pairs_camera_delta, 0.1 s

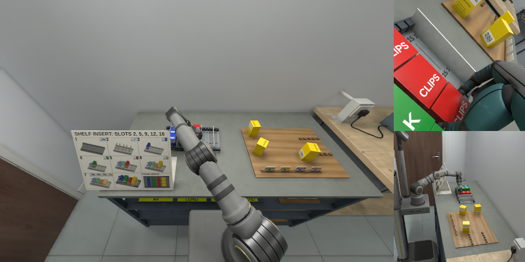R -7 46 811, 1 70 72, 100 4 -5, 25, tips 13 14 104, 13 64 105, 6 38 53. Base. Head 0 46. Camera 682, 0 -70 -72

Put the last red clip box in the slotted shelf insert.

position x=+0 y=+1 z=+0 rotation rx=-0.3 ry=-0.3 rz=-0.4 grip=-15 thumb thumb_x=+1 thumb_y=+17 thumb_z=-3 index index_x=+1 index_y=-17 index_z=-3 middle middle_x=+0 middle_y=+0 middle_z=+0 | base forward=+0 left=+0 turn_left=+0.0
